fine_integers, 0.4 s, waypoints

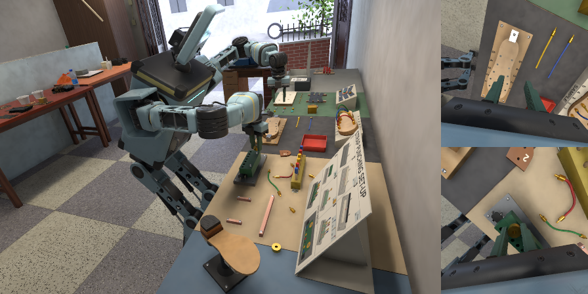R 443 -31 869, 1 0 -100, 90 -44 1, 26. L 474 348 953, 0 1 -100, 99 13 0, 43. Base. Camera 732 -1025 1443, -37 80 -47, 93 36 -12
44297,-3128,86918,26579,16642,199,2592,47448,34837,95272,-20740,-23578,-111,4281,0,0,0

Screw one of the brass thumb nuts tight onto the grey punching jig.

44270,-3132,85490,28108,13876,204,2040,47439,34827,95283,-20769,-23569,-138,4281,-3,2,0
